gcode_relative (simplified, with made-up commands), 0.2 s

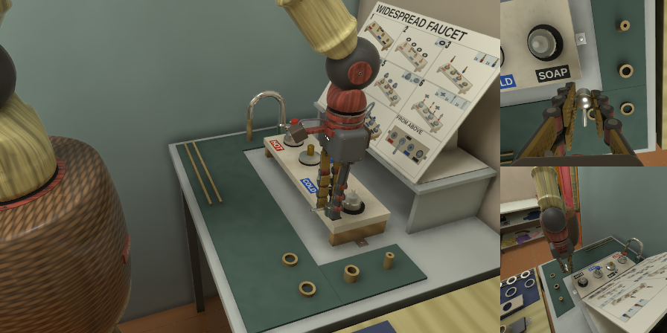R 611 -19 117, -1 0 -100, 11 -99 0, 21. Camera 398 -597 599, 8 83 -55, 100 -10 -1

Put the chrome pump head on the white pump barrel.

G91 G1 X31.0 Y31.8 Z16.6 A0.1 B-0.3 C3.9 S13.3
